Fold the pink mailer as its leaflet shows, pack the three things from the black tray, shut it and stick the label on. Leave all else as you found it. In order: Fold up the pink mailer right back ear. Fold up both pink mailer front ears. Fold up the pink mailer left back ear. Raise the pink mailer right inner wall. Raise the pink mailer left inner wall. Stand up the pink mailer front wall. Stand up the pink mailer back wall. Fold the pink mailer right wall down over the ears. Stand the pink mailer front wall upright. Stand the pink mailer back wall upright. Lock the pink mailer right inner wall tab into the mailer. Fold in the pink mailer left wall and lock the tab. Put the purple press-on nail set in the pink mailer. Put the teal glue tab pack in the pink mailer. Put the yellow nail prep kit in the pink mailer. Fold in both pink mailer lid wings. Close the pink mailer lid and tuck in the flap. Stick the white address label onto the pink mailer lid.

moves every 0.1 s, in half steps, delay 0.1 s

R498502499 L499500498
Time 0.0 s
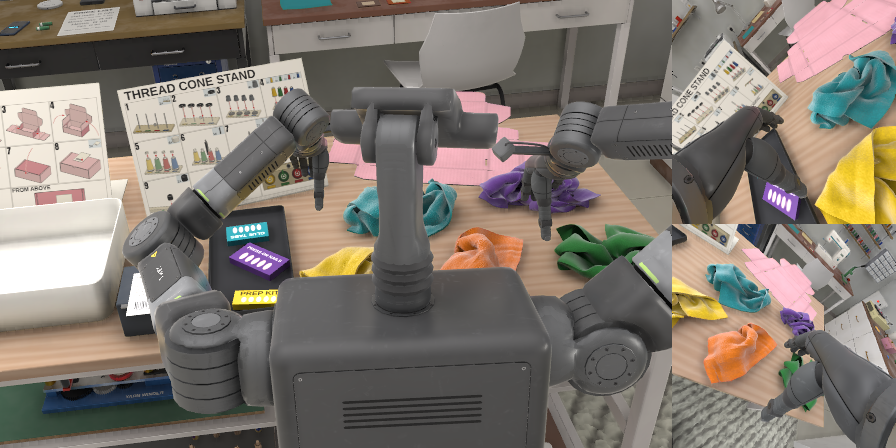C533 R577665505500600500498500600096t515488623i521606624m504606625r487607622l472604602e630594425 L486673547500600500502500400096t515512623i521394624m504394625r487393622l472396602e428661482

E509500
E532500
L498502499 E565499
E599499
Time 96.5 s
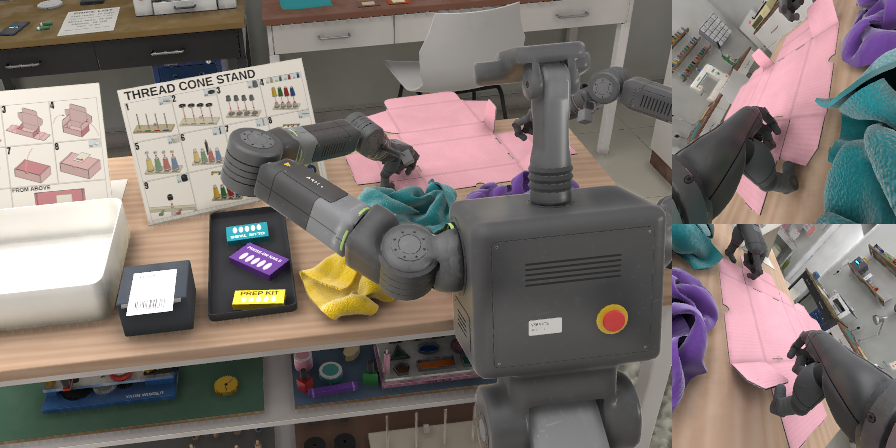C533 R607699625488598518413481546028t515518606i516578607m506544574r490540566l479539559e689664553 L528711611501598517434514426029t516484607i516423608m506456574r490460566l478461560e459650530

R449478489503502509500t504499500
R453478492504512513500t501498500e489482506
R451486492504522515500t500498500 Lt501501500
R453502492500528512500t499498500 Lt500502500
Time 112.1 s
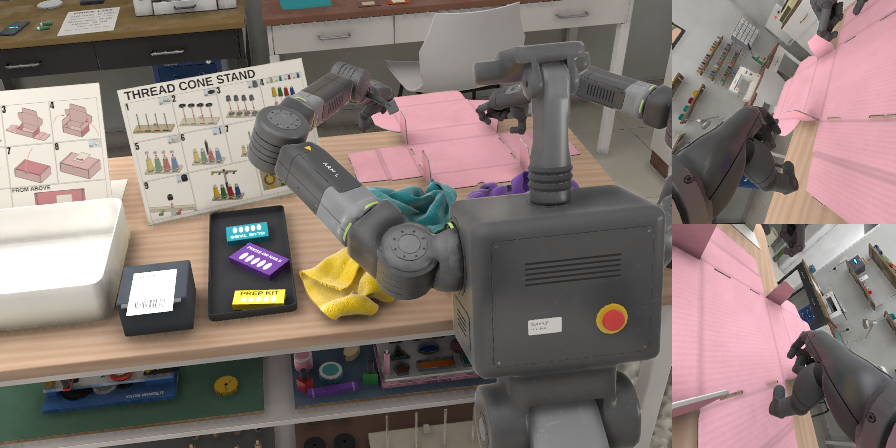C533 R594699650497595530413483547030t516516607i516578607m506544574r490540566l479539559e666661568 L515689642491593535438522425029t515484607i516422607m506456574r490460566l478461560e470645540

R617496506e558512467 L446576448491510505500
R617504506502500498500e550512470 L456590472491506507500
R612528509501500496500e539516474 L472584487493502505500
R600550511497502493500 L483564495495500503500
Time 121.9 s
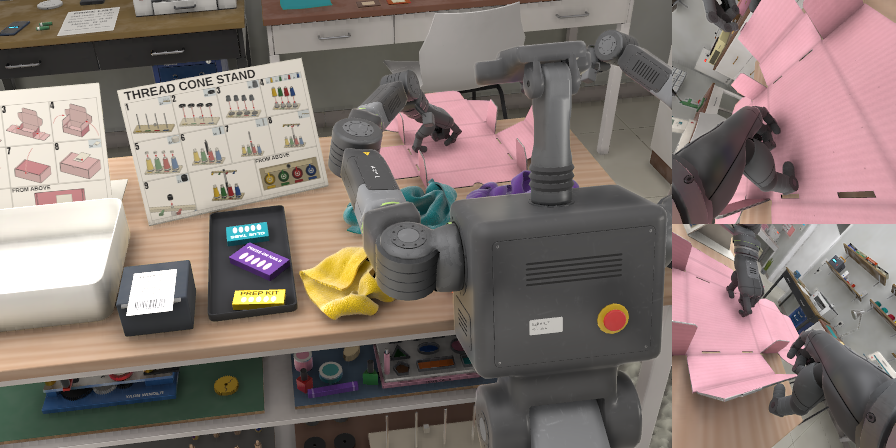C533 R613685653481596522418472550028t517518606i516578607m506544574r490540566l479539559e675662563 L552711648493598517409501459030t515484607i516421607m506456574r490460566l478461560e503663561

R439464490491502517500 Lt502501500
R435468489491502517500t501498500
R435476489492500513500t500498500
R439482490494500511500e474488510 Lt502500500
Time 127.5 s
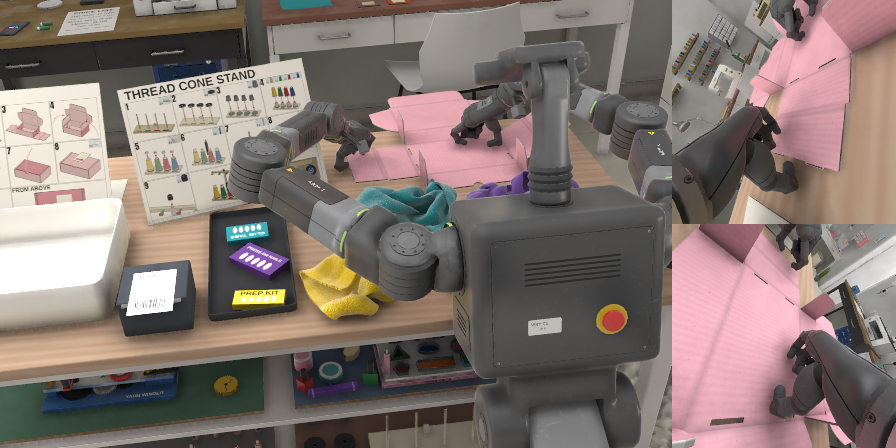C533 R578711650503598518402499520029t516516607i516577607m506544574r490540566l479539559e642668575 L503710634489595529432514428029t516484607i516422608m506456574r490460566l478461560e460656534

Ri499501503 L510506500
L512502500
Ri499502502 L512502500
hold
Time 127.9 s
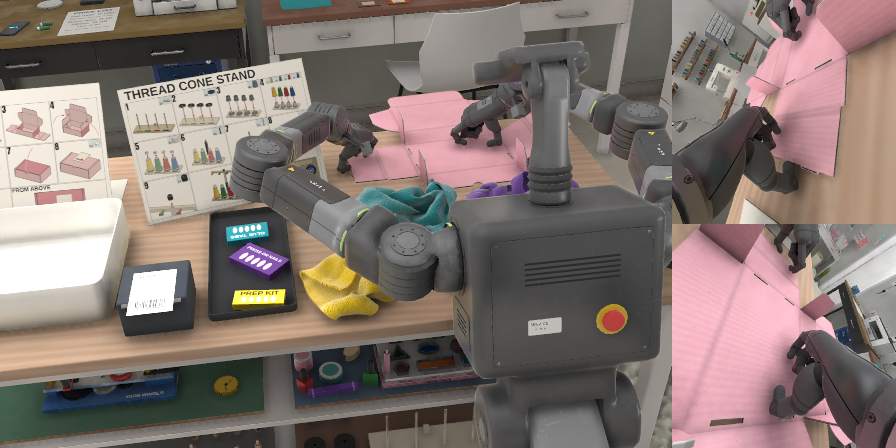C533 R578711650503598518402499520029t516516607i516577608m506544574r490540566l479539559e642668575 L504711634488595528432513428030t515484607i516422608m506456574r490460566l478461560e461656535

L506500501
Ri499503502 L506496501t502500499
Rt502499500 L506490499
L506482499
Ri499504502 L506480499502498498500e504484501
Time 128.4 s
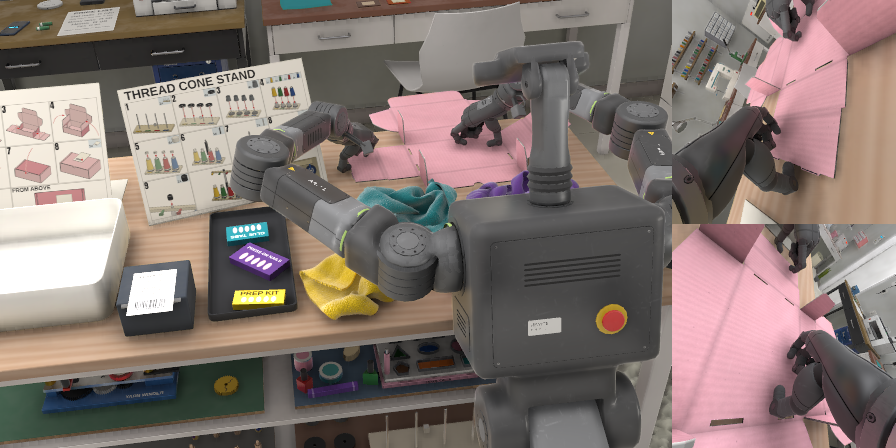C533 R578711650503598518402499520029t516516607i516577607m506544574r490540566l479539559e642668575 L504710634488595527432512428030t515484607i516422608m506456574r490460566l478461560e461656535

L508480499
L508482499502500498500t502499499
L508486499
hold
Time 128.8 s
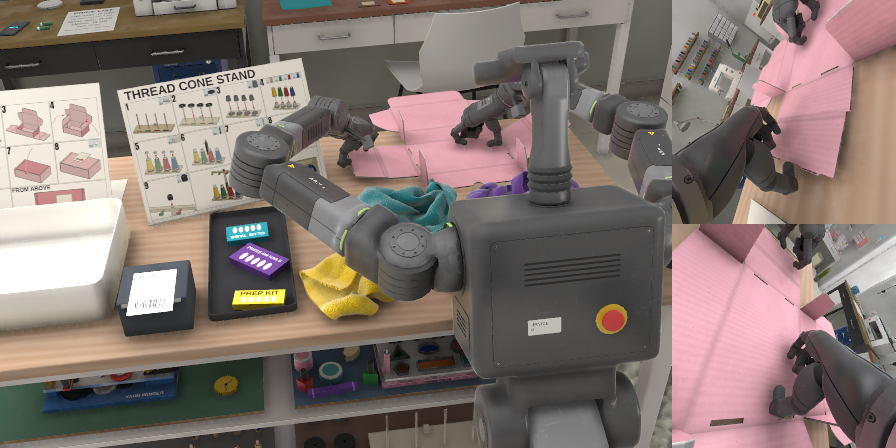C533 R578711650503598518402499520029t516516607i516577607m506544574r490540566l479539559e643668575 L505706634489595528432514428030t515484607i516422608m506456574r490460566l478461560e461654534

Ri499505502
Lt502499499
hold
hold
L512480500501500494500t502499499
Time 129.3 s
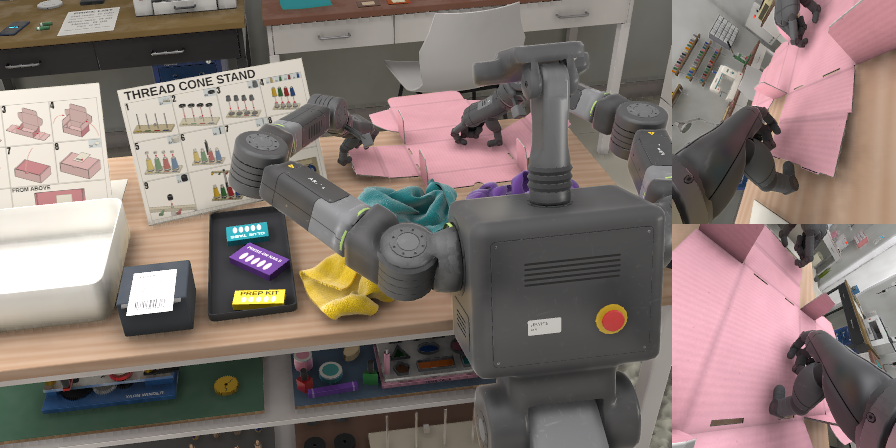C533 R578711650503598518402499520029t516516607i516577607m506544574r490540566l479539559e643668575 L505705634489595529432514428030t516484607i516422608m506456574r490460566l478461560e461653534

L518458501500500488500
Ri499505503 L528440503499500484500
Ri499506503 L534436504499500482500
Rt501499500 L540438505499500480500e512486510
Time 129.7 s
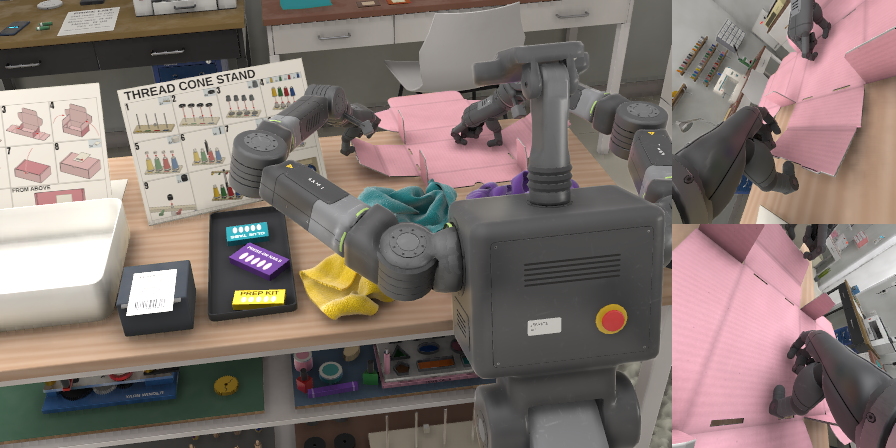C533 R578711650503598518402499520029t516516607i516577607m506544574r490540566l479539559e643668575 L507697635497596528433519428030t516484607i516422608m506456574r490460566l478461560e461653534

L546442506497500479500e516486513
L545448508497500479500t499501500e519486517
L550452506497500479500
L554458507497498479500
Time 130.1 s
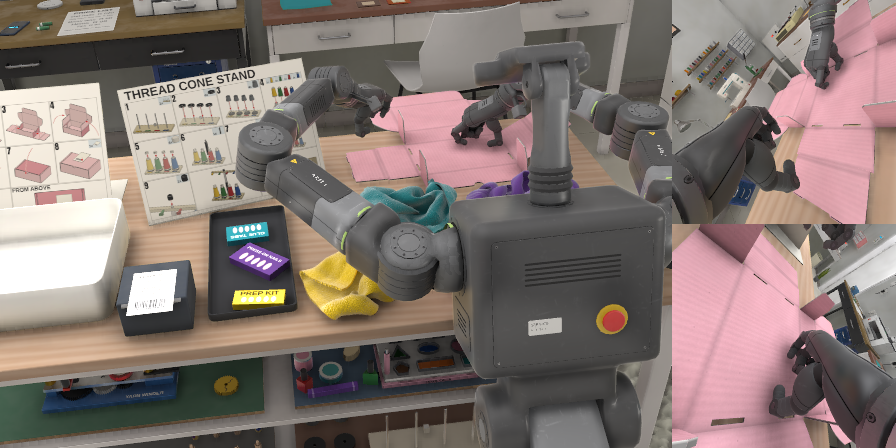C533 R578711650502598518402499520029t516516607i516578607m506544574r490540566l479539559e643668575 L517686636510596527436527428029t517483607i516422608m506456574r490460566l478461560e463651536

L559462508497498481500
Rt500499500 L563468511497500481500
L563474511495500483500
L561480508496500485500e532490526
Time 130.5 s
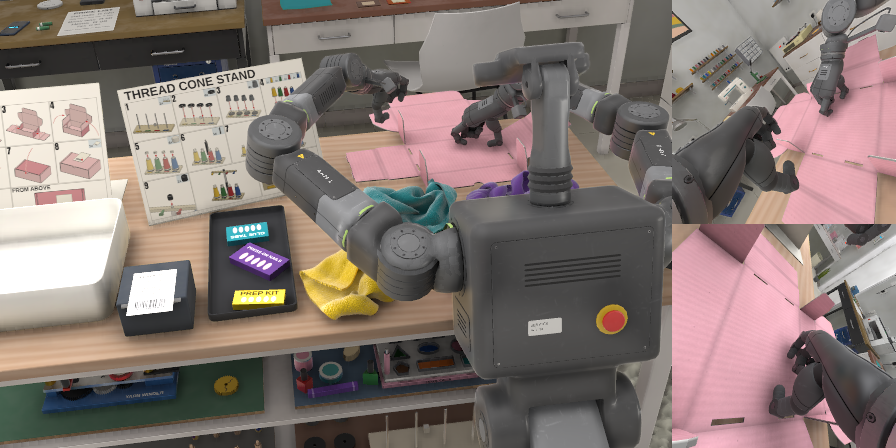C533 R578711650502598518402499520029t516516607i516578607m506544574r490540566l479539559e643668575 L529678638522594525441533427029t516483607i516422608m506456574r490460566l478461560e468649539

L550486506498498489500
L510494500500500498500
L469506493501500506500
L439514490502500511500
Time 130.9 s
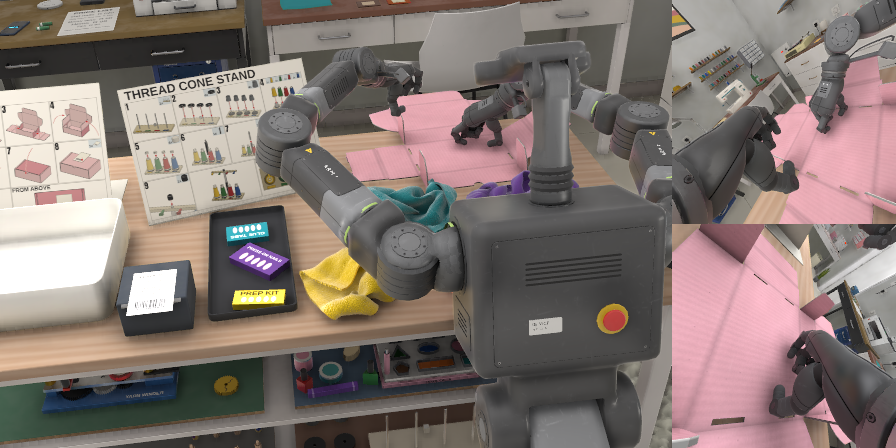C533 R578711650502598518402499520029t516516607i516578607m506544574r490540566l479539559e643668575 L535676639527594523443535426029t516483607i516422608m506456574r490460566l478461560e472648542

L433518489502500513500
L431522488501500516500e479498480
Rt500499500 L433522489501498520500
L439514490499496520500
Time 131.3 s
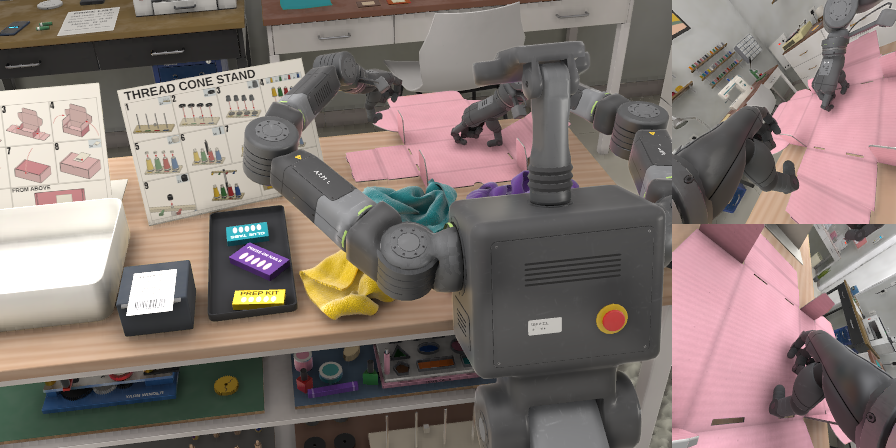C533 R578711650502598518402499520029t516516607i516578607m506544574r490540566l479539559e643668575 L521679637518595525440530426029t516483607i516422608m506456574r490460566l478461560e466649538

L445506491495496517500
L465500494496498511500
hold
hold
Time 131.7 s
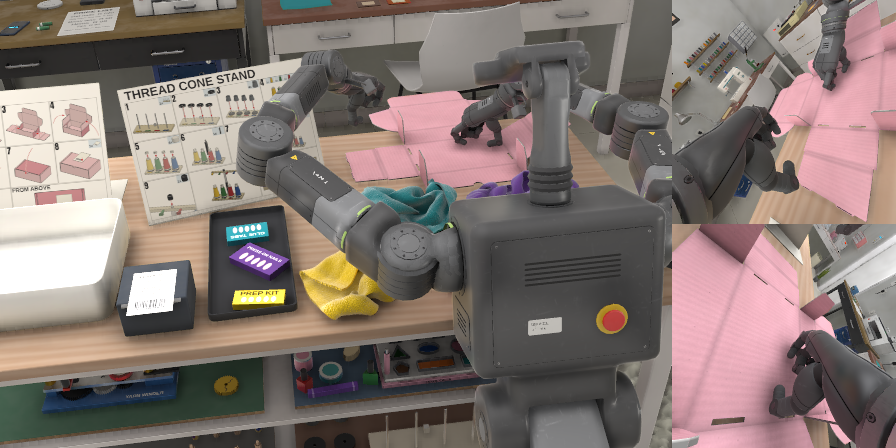C533 R578711650502598518402499520030t516516607i516578607m506544574r490540566l479539559e643668575 L512680635508597523439523424029t516483607i516422608m506456574r490460566l478461560e464648535

hold
hold
hold
Rt499498500 L502504498
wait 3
Rt500499500
L500504500502500502500
Ri499504502 L490516498505502509500
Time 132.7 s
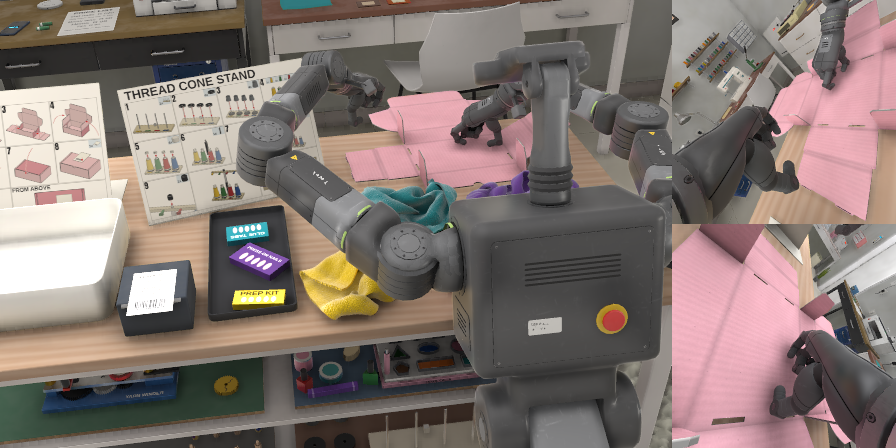C533 R578711650502598518402499520030t515516607i516578608m506544574r490540566l479539559e643668575 L512680635507597523438523424029t516483607i516422608m506456574r490460566l478461560e464648535

L479532494507504517500
Rt501499500 L471550493510504524500
L470562495510504524500e488504488
L474574496507502517500
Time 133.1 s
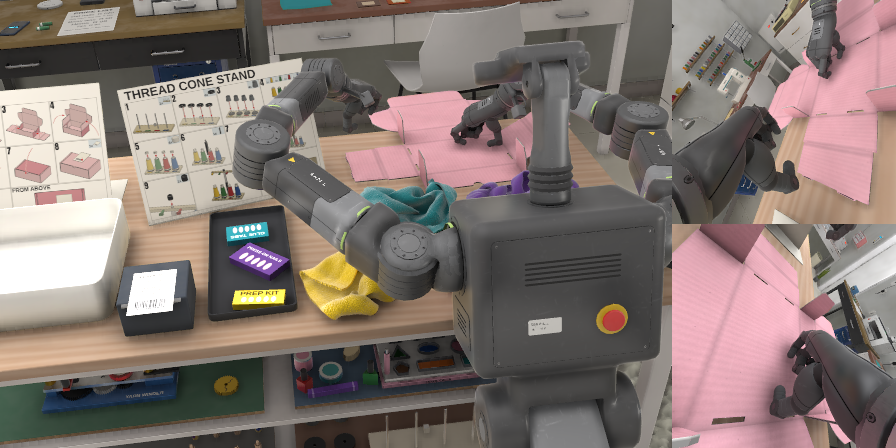C533 R578711650502598518402499520030t515516607i516579607m506544574r490540566l479539559e643668575 L508685635498596527435520427029t516483607i516422608m506456574r490460566l478461560e462649534

L480578497502502511500
L488578498499500506500
R503518496i499503502 L490574498497500504500
L496560497
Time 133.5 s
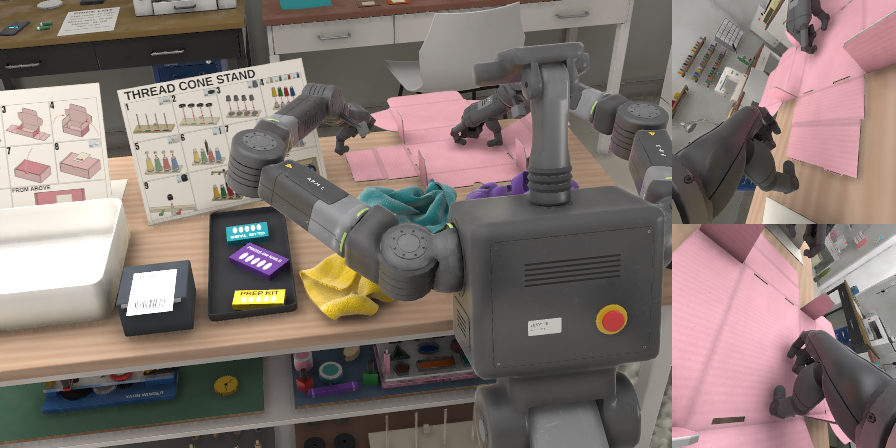C533 R578711650502598518402499520030t515516607i516579607m506544574r490540566l479539559e643668575 L503700635490595530432516428029t516483607i516422608m506456574r490460566l478461560e460653533

Rt501499500 L500542498e503508507
L504522499500500502500
hold
hold
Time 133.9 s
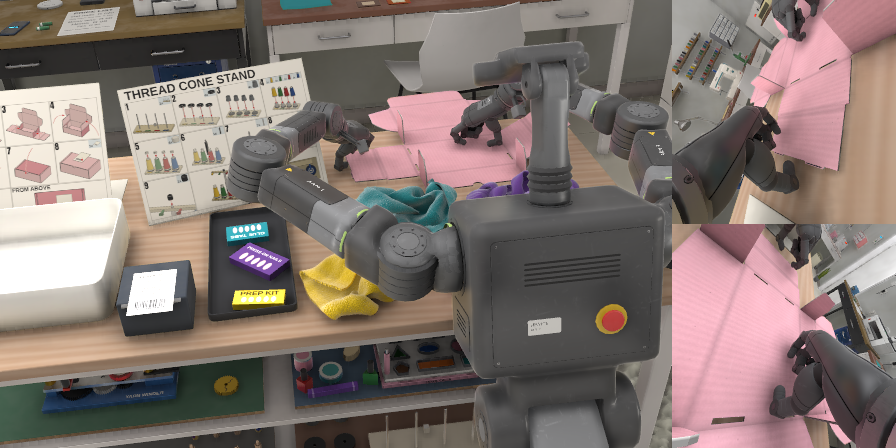C533 R578711650503598518402499520030t516516607i516579607m506544574r490540566l479539559e643668575 L502709634489595529432514428029t516483607i516422608m506456574r490460566l478461560e460655533

Ri500502503
hold
Rt502500500 L502506500
L504512501498500502500
L506514499
L508510499
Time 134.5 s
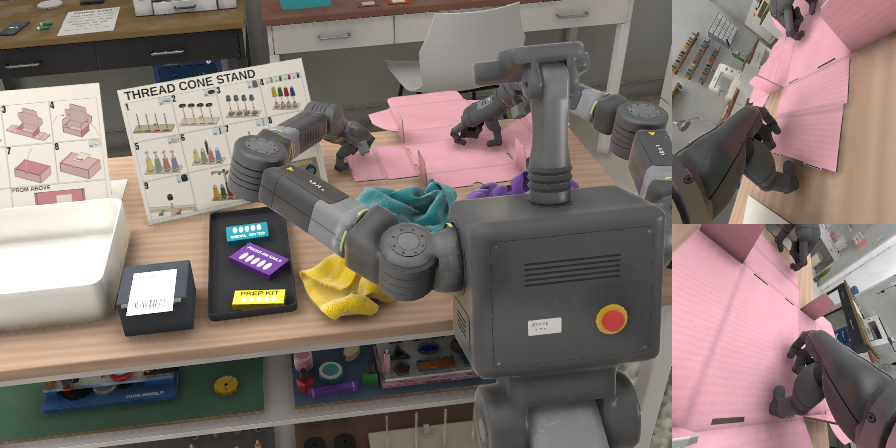C533 R578711650502598518402499520030t516516607i516578608m506544574r490540566l479539559e643668575 L502710635489595528432513428029t516483607i516422608m506456574r490460566l478461560e460655534

Ri500502502 L510504500
L512502500
Rt500499500 L510502500
hold
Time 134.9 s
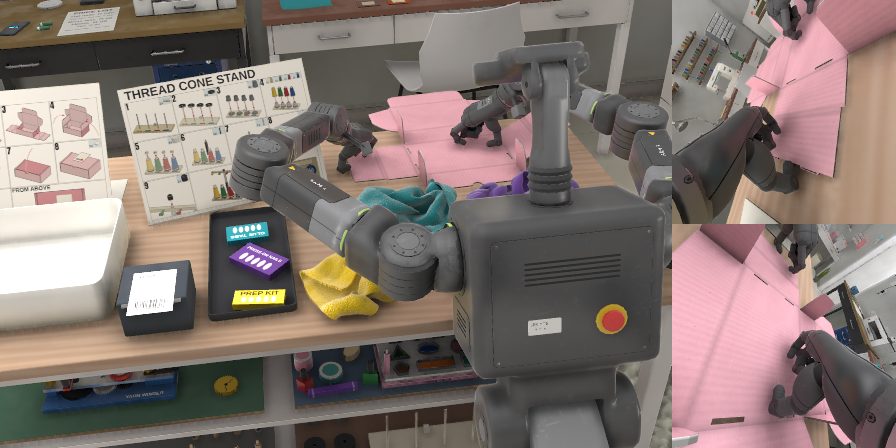C533 R578711650502598518402499520030t517516607i516578608m506544574r490540566l479539559e643668575 L504711635488595528432513428030t516484607i516422608m506456574r490460566l478461560e461655535

L506498501
L506494501
L506488499t501500500
Rt499500500 L506482499
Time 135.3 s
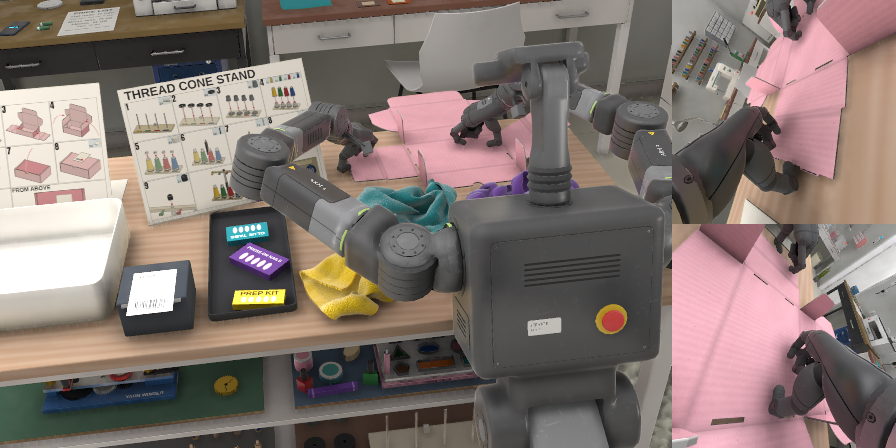C533 R578711650502598518402499520030t517516607i516578608m506544574r490540566l479539559e643668575 L504710635488595528432512428030t515484607i516422608m506456574r490460566l478461560e461655535

L506480499502500498500
L506480499
L506484499
L506490501
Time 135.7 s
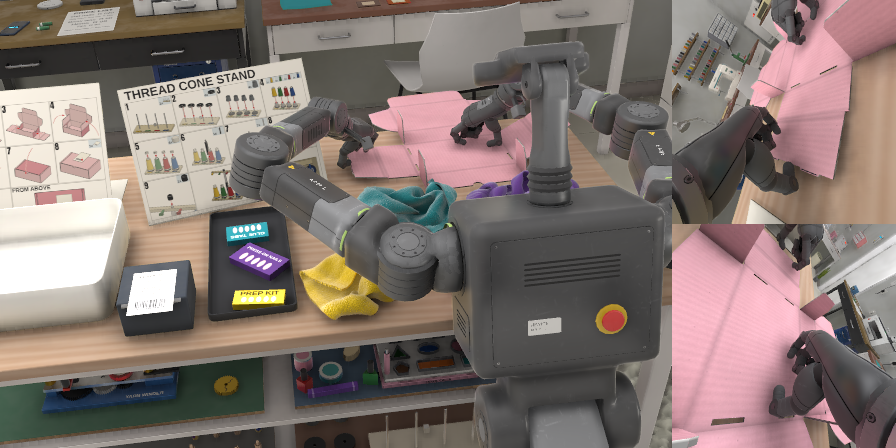C533 R578711650502598518402499520030t516516607i516578608m506544574r490540566l479539559e643668575 L504707635489595528432514428030t515485607i516422608m506456574r490460566l478461560e461654534

hold
Lt501499499
hold
L504500499t501498499
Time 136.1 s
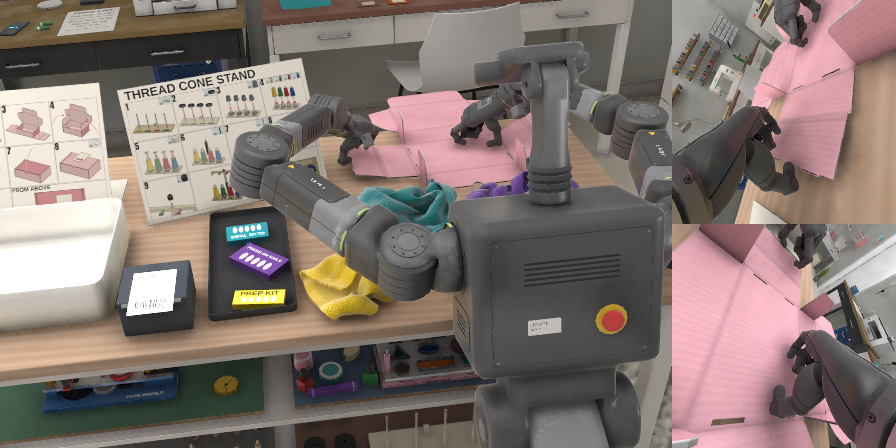C533 R578711650502598518402499520030t516516607i516578608m506544574r490540566l479539559e643668575 L505706635489595529432514428031t516485607i516422608m506456574r490460566l478461560e461654534

L508494499500500498500
L510488500501500496500
L512484500501500496500
L512482500501500496500t502499499
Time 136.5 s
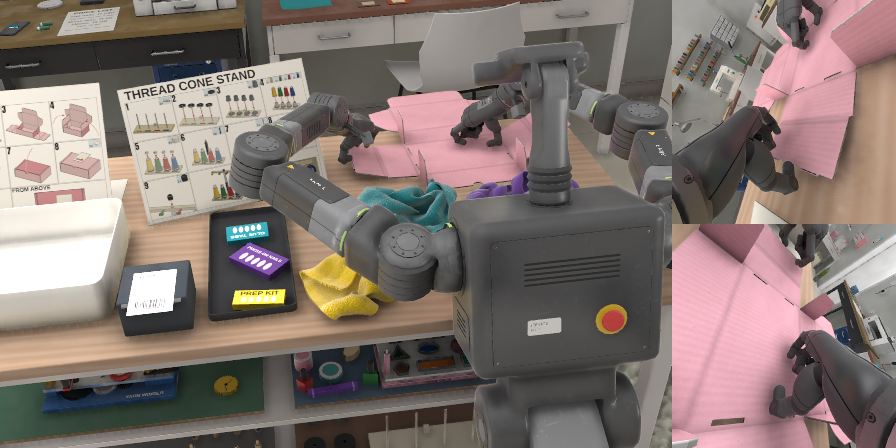C533 R578711650502598518402499520030t516516607i516578608m506544574r490540566l479539559e643668575 L505704635490595529432515428030t515484607i516422608m506456574r490460566l478461560e461654534

L512480500501500494500
Ri500503502 L512480502501500494500
L510480502499500494500
L512480502499500494500
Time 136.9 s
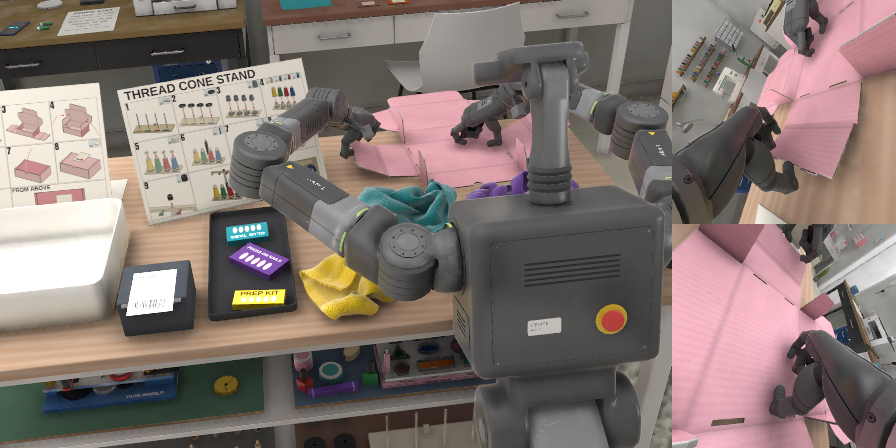C533 R578711650502598518402499520030t516516607i516578607m506544574r490540566l479539559e643668575 L506700635493595529433517428030t516484607i516422608m506456574r490460566l478461560e461653534

L512482500499500494500
L512484500499500494500e506490503
L510488500
L508496499500500498500t502500500
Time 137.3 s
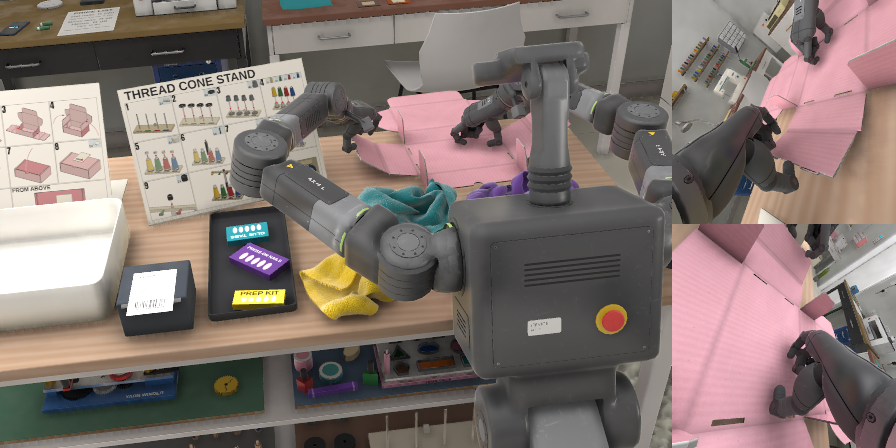C533 R578711650503598518402499520030t516516607i516578607m506544574r490540566l479539559e643668575 L508697635497596528433519428029t516483607i516422608m506456574r490460566l478461560e461653534

hold
hold
L510492500501500496500
L516482501499500494500
L520476501499498492500
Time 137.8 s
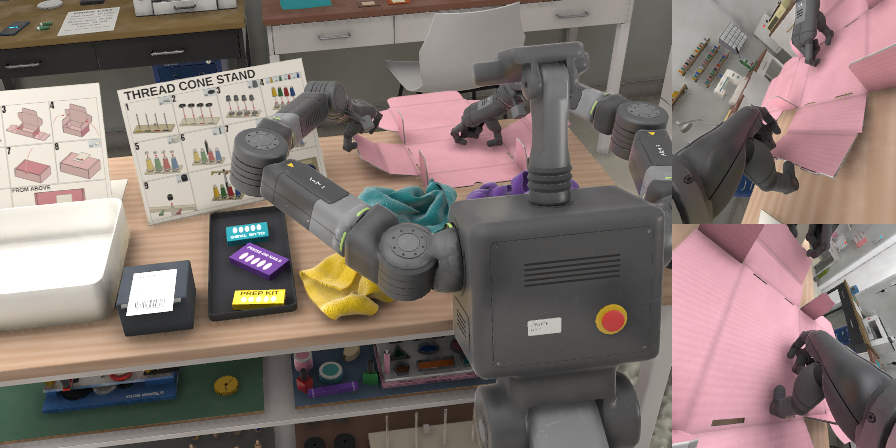C533 R578711650503598518402499520029t516516607i516578607m506544574r490540566l479539559e643668575 L508696635499596528433520428030t516484607i516422608m506456574r490460566l478461560e461652534

L520476501499498492500
L520478501499500492500
L522480502499500492500
L522480502499500492500
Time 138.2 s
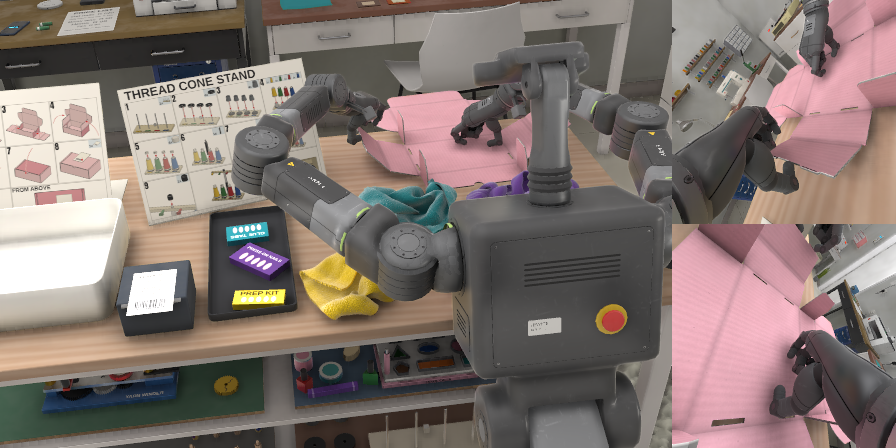C533 R578711650503598518402499520029t516516607i516578607m506544574r490540566l479539559e643668575 L511691635503596528435523428030t516484607i516422608m506456574r490460566l478461560e462652534

Rt501500500 L524480502499500492500
L524482502497500491500
L524482502497500491500
L528482503498500489500
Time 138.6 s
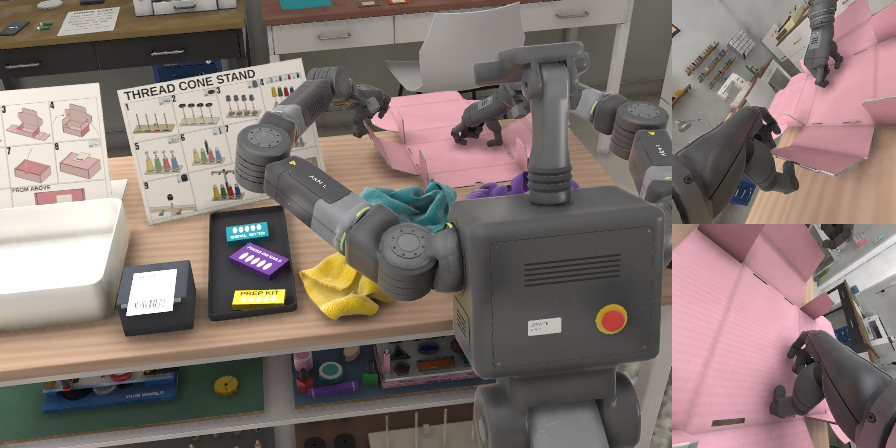C533 R578711650503598518402499520029t516516607i516578607m506544574r490540566l479539559e643668575 L515687636509596527436526428030t516484607i516422608m506456574r490460566l478461560e463651536

Ri500504502 L532482503500500490500
L536482504500498490500
L535482506498498489500t501500500e518488513
L537482506498498487500e518488513
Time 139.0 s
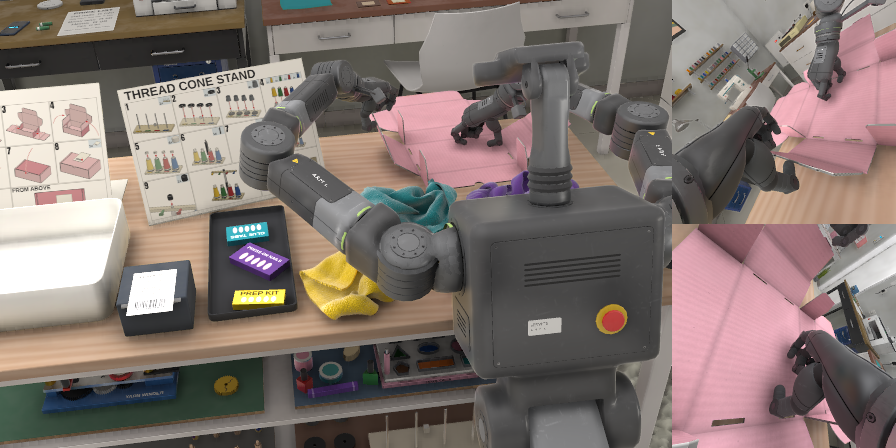C533 R578711650503598518402499520029t516516607i516578607m506544574r490540566l479539559e643668575 L520683637514595526438529428029t517484607i516422608m506456574r490460566l478461560e465651537

L535484506500500490500
L536486504500500490500
Rt501499501i500503503 L538486504497500491500
L538488504497500491500t499500500
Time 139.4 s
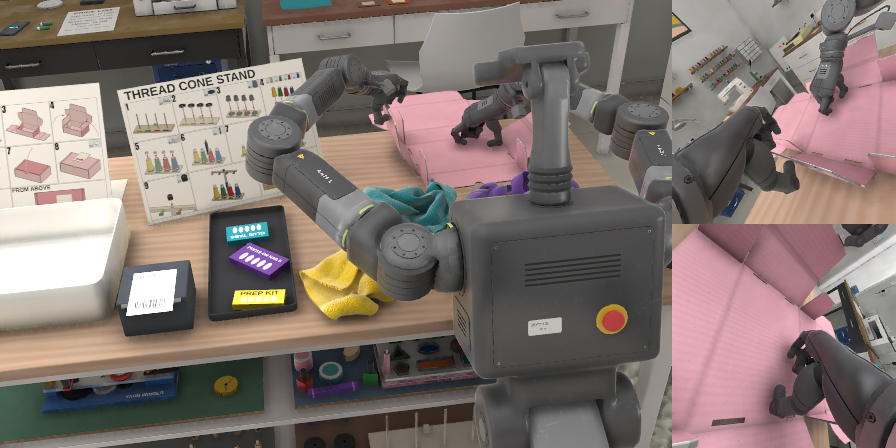C533 R578711650503598518402499520029t516517607i516578607m506544574r490540566l479539559e643668575 L528679638522594525440533427030t517484607i516422608m506456574r490460566l478461560e468650540

L538490504497500491500
L538492504499498492500
L534492506499498494500
L524496502
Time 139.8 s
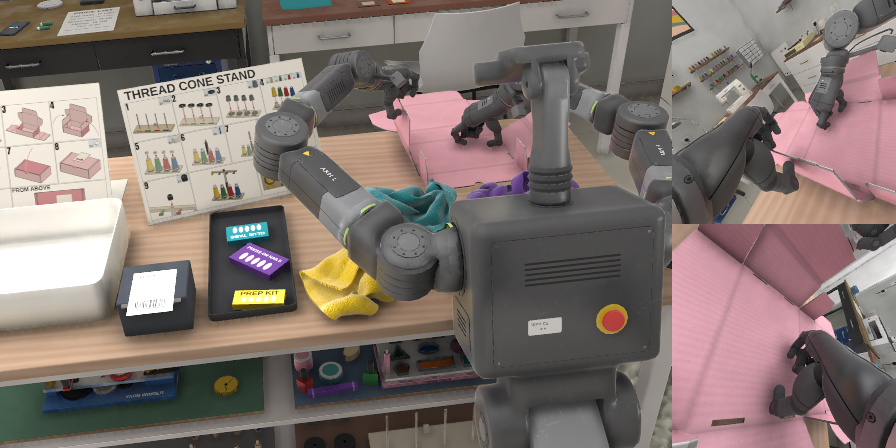C533 R578711650502598518402499520029t516516607i516578608m506544574r490540566l479539559e643668575 L535677639527593523443535426030t516484607i516422608m506456574r490460566l478461560e471649542

Rt501499500
hold
Ri499504502
hold
L488502498500500502500t501501500
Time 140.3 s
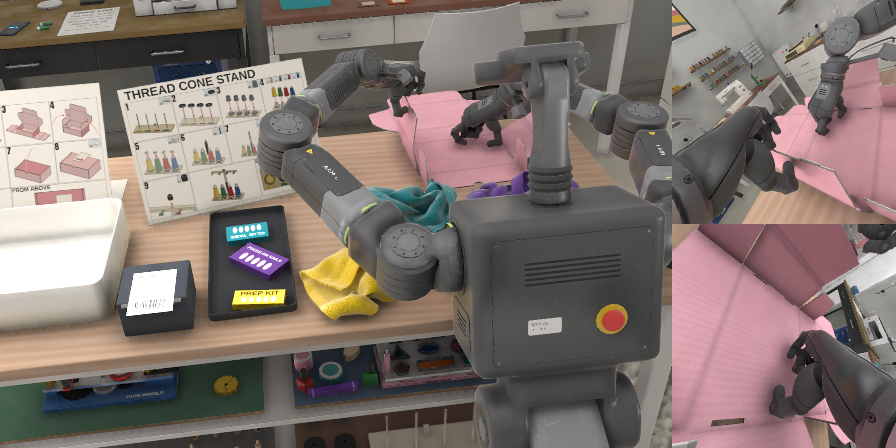C533 R578711650502598518402499520029t516516607i516578607m506544574r490540566l479539559e643668575 L538676640528593523443536426030t516484607i516422608m506456574r490460566l478461560e472649543

L468504495501500506500e491498492
L447508491503500509500e481496483
L433514487502500513500
R501504492 L427520488501498516500
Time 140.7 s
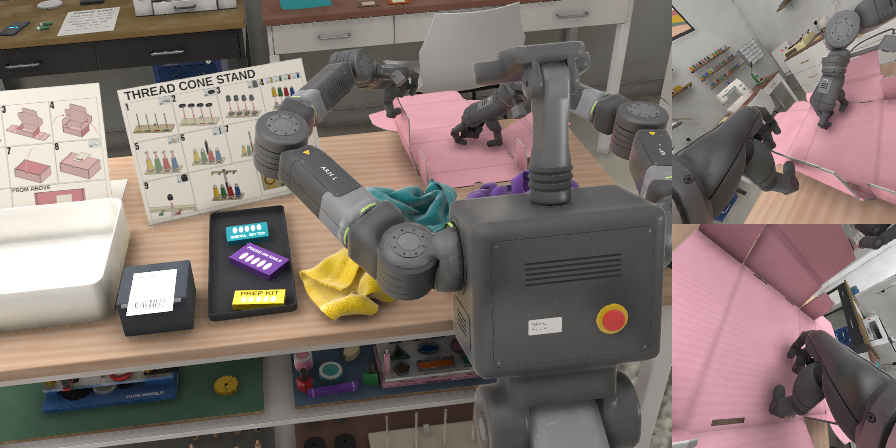C533 R578711650502598518402499520029t516516607i516578607m506544574r490540566l479539559e643668575 L532677639525594524442535426030t516485607i516422608m506456574r490460566l478461560e470648541

R498476487 L425524487500496522500t500500499
R492446476498502498500t500499500 L431520488498496522500
R486416465500510502500t499500500i500499500 L443506486497498518500t500499500
R482420452499520504500i501497499e531442487 L469484489495498515500
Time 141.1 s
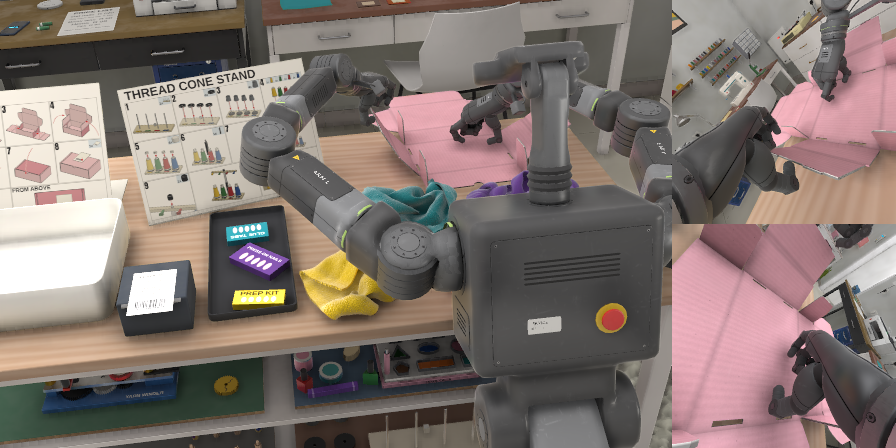C533 R577707648503599517402500520032t517515607i515581609m506544574r490540566l479539559e644665574 L517681637513596524440527425030t516484607i516422608m506456574r490460566l478461560e465649536

R478446448499530506500i501497498 L503458492494500513500
R477474445499536508500 L549450500494504513500e552454527
R477488445498540510500i500499499 L588462507491510515500e574454543
R475492445498540510500 L611488513491516517500e588468556
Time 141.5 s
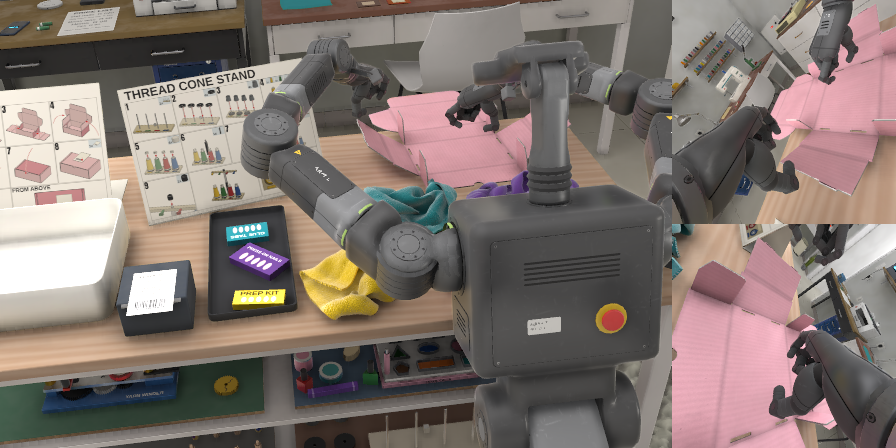C533 R573694639503599516407497537030t516516607i516578608m506544574r490540566l479539559e651655571 L516674636504598521437519424029t516484607i516422608m506456574r490460566l478461560e468644537

R477496445496540510500 L613518517491524517500e593496564
R475490447498542510500 L598540521495532515500e585512561
R475492445498542510500 L574562521496536513500
R473494445498542510500 L553580521498538510500
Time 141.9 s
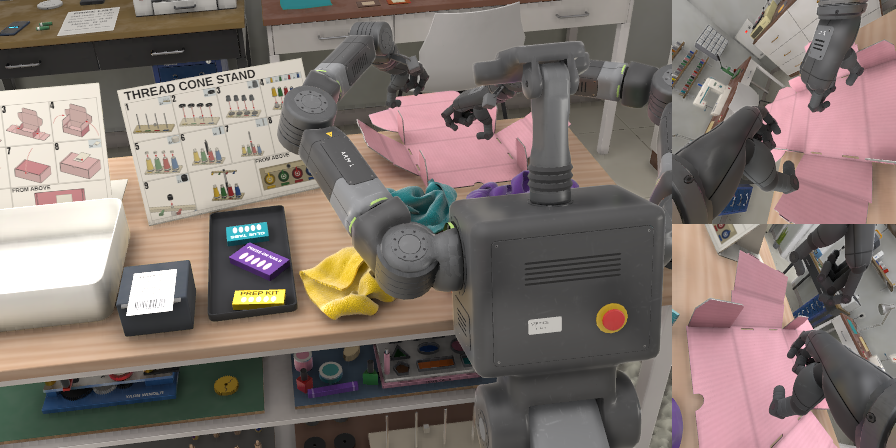C533 R568692629501599515421492561030t516516607i516578607m506544574r490540566l479539559e655646568 L536675639496599515425507434029t516484607i516422608m506456574r490460566l478461560e485640548

R473492447496540510500 L543592523499538508500
R473492447496540510500 L538600527501532506500
R473492445498540510500 L538606529501520504500
R473500445499542508500e461466493 L532602526502510502500e556556528
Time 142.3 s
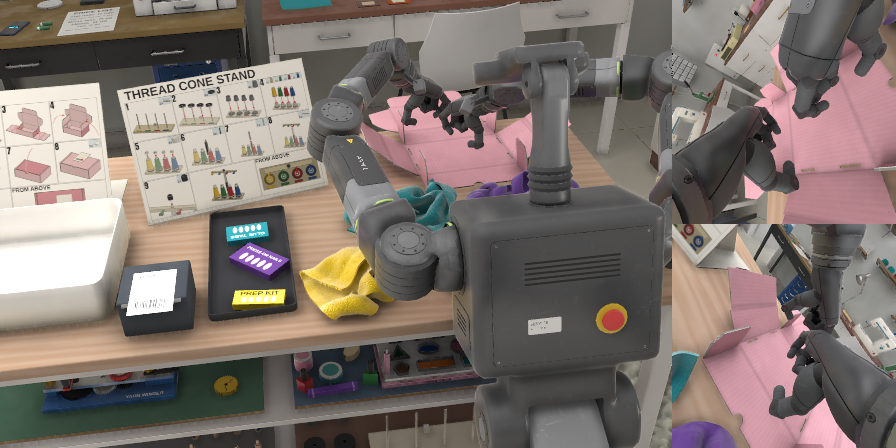C533 R562691618499599514442488580030t516516607i516578607m506544574r490540566l479539559e652638566 L546692644493599515411501455029t516484607i516422608m506456574r490460566l478461560e496652557

R473510445497542508500e452468494 L523586518500504502500
R474530453495534505500 L512564510
R479554468493522503500 L506548503
R485570483492512501500 L502530500
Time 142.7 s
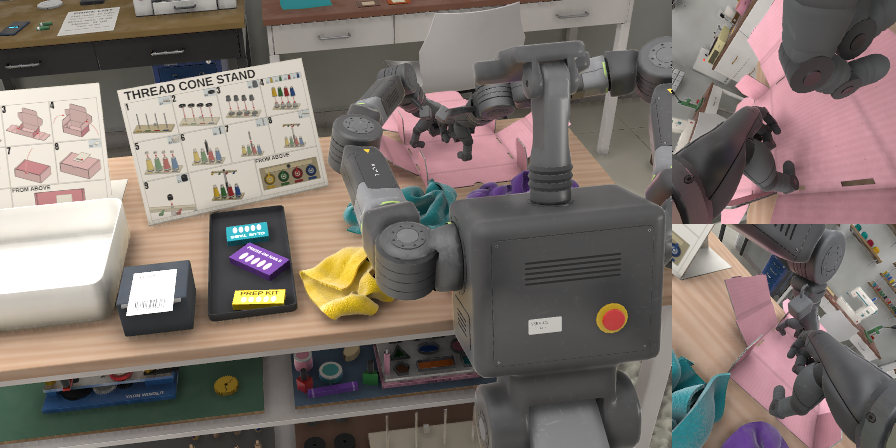C533 R557692608497599513466487593030t516516607i516578607m506544574r490540566l479539559e644633565 L551709649493599515409500460029t516484607i516422608m506456574r490460566l478461560e504662561

R491570492
R494554497496502499500
R498530500 Li500500501
Lt499501500
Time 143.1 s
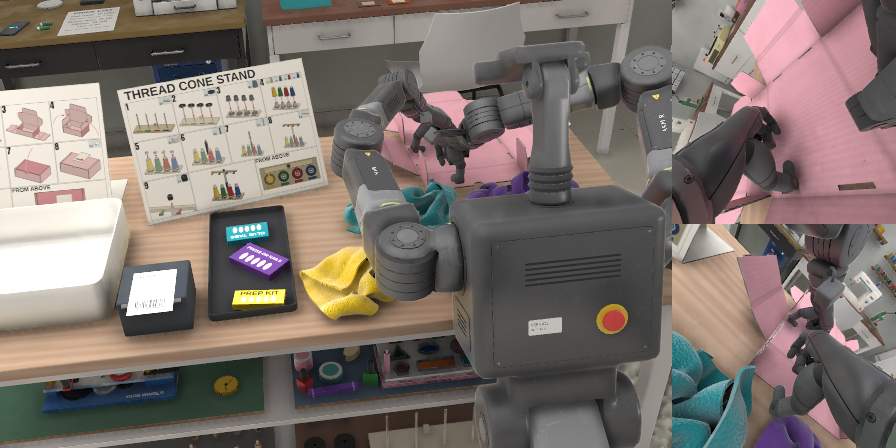C533 R554704605497600509471491595030t516516607i516578607m506544574r490540566l479539559e639639568 L551711649493598516409500459029t516483607i516422607m506456574r490460566l478461560e504663562

hold
hold
Li499499502
Lt499501500
R502500500
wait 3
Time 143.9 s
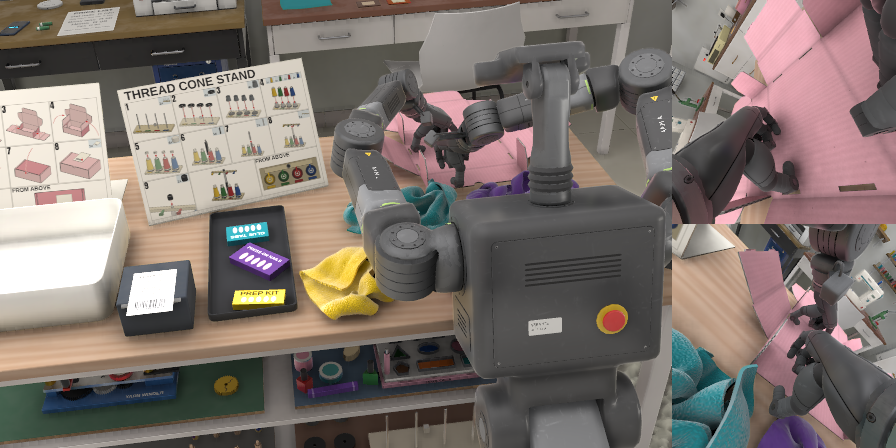C533 R555705606497600509471491595030t516516607i516578607m506544574r490540566l479539559e639639569 L551711649493598516409501459029t516484607i516423607m506456574r490460566l478461560e505663562

R506516501500508500500 Li500498502
R508530503500516500500e487502502
R507536505500514500500 Li499497502
R501528504500508500500
R501518506 Li499497503
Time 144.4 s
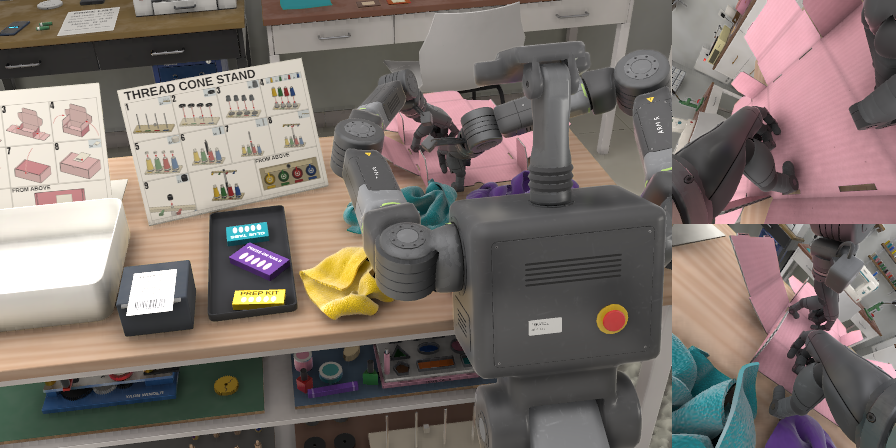C533 R556709606498600509478491597030t516516607i516578607m506544574r490540566l479539559e638640569 L551711649493598516409501459029t516484607i516423607m506456574r490460566l478461560e505663562

R500510510 Li499496503
R500506512 Lt500501501
R500506512t500501500
R499506508
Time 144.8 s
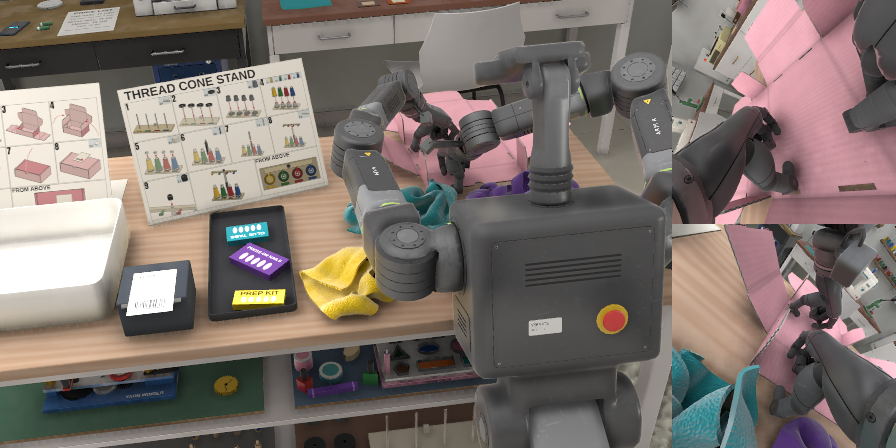C533 R556711608498600509479491597030t516516607i516578607m506544574r490540566l479539559e637642570 L551711649494598516409501459029t515484607i516423607m506456574r490460566l478461560e504663562

R499504506 Lt501502500
R499500506 Li499496502
R501492506502500500500
R501486506504500501500t500502499
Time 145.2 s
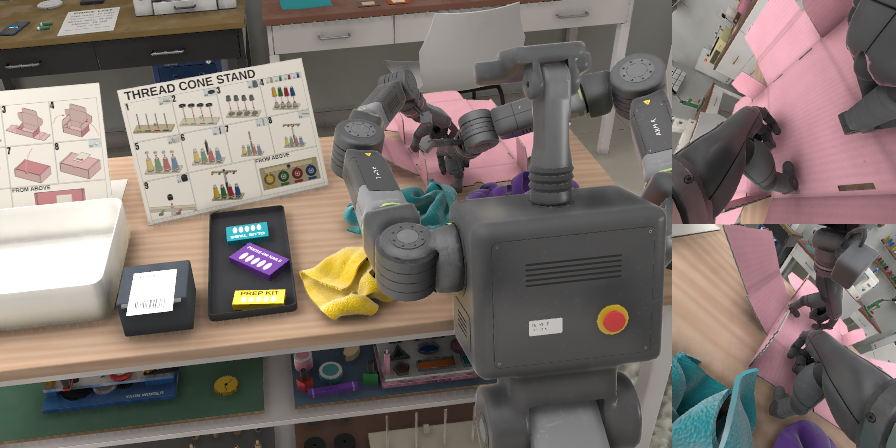C533 R555711609498600508479492597031t516515607i516578607m506544574r490540566l479539559e637642570 L551711649494598517409501459029t515484607i516423608m506456574r490460566l478461560e505664562

R501482504506500503500
R499480504505500505500t499503498
R499480504505500505500
R501480506505500505500t499503498 Lt501501500
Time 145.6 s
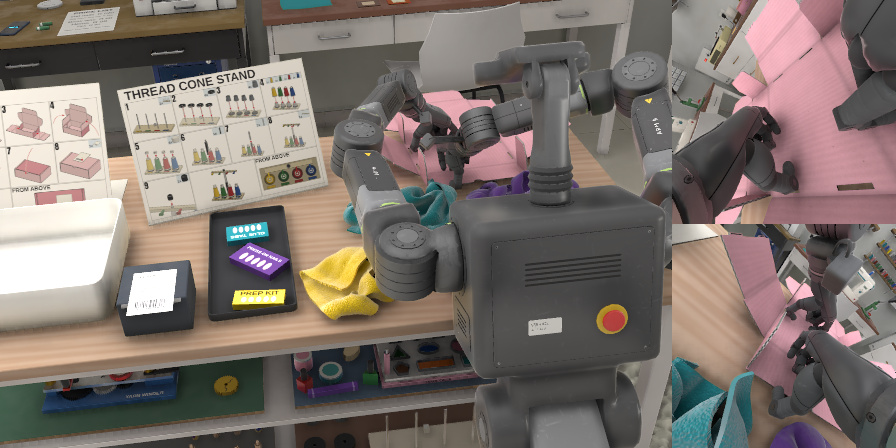C533 R555708609497599510479489597031t517515608i516578607m506544574r490540566l479539559e638641569 L551711649494598517409501459030t516484607i516422607m506456574r490460566l478461560e505664562

R501482506503500505500
R500490502501500504500t500499500
hold
hold
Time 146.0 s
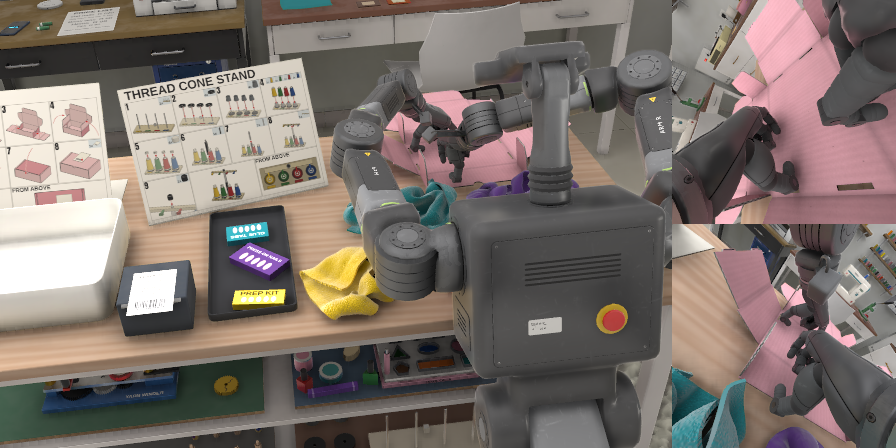C533 R555705611494599513480486597028t516518606i516578607m506544574r490540566l479539559e639640569 L551711649494598517409501459030t516484607i516422607m506456574r490460566l478461560e504663562

hold
Rt500499500 Lt501501500
hold
hold
R502504498
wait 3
